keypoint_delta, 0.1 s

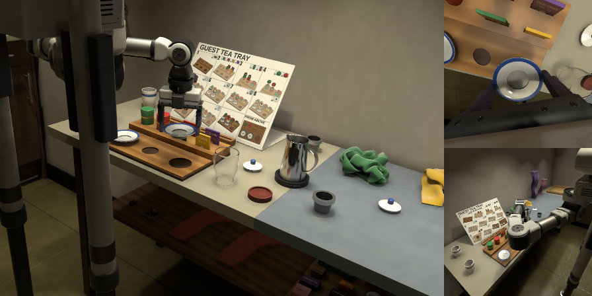R -87 492 1175, 1 100 0, 99 -1 -11, 93. Base. Camera 611, 3 42 91, 100 -7 0

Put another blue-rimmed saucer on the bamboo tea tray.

R446522536509500499490500501
